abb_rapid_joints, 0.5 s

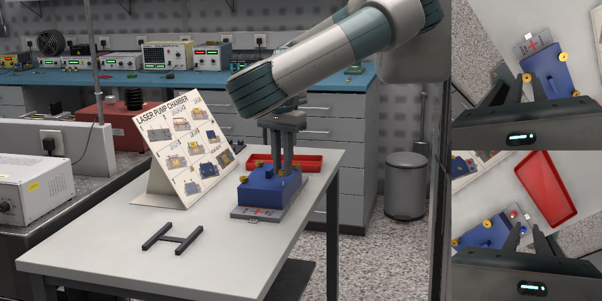R joints 57 34 -83 134 -118 99 145, 385 -118 121, 0 0 -100, -76 -65 0, 33. L joints 69 37 -98 135 -117 88 158, 385 134 119, 0 0 -100, 85 -52 0, 23. Torso joints 877. Base. Camera 282 1595 633, 17 -94 -29, -99 -16 -5
T_ROB_R: MoveAbsJ [57.1,34.2,-83.4,133.6,-118.3,99.4,145.2], vmax, fine, tool0;
T_ROB_R: g_MoveTo 33.3;
T_ROB_L: MoveAbsJ [69.1,36.8,-98.2,134.7,-116.8,87.6,158.2], vmax, fine, tool0;
T_ROB_L: g_MoveTo 23.1;
Set_torso [876.6];
Set_base [0.0,0.0,0.0];

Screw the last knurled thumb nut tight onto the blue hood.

T_ROB_L: MoveAbsJ [68.7,36.5,-98.0,134.3,-116.7,87.5,159.1], vmax, fine, tool0;
T_ROB_L: g_MoveTo 13.2;
Set_base [0.0,0.1,0.0];
